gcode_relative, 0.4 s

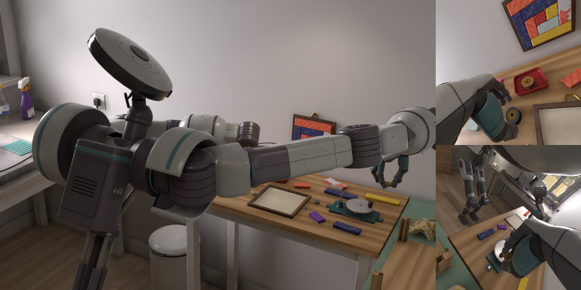R 799 -563 155, 1 0 -100, -33 94 0, 13, tips 22 41 153, 34 73 154, 9 77 154. L 805 -39 44, 0 0 -100, -91 -41 0, 57, tips 21 -20 153, 33 -98 155, 9 -98 155. Base. Camera -929 -847 1015, 80 45 -40, 49 -87 1

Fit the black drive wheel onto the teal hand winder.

T1 G91 G1 X0.0 Y0.0 Z0.0 A0.0 B0.0 C0.0 S0.0
T2 G91 G1 X0.5 Y-0.2 Z-17.3 A0.0 B0.0 C0.0 S55.3
T2 M100 (thumb) 0.2 -1.0 -0.1
T2 M100 (index) 0.1 0.7 0.0
T2 M100 (middle) 0.0 0.7 0.0
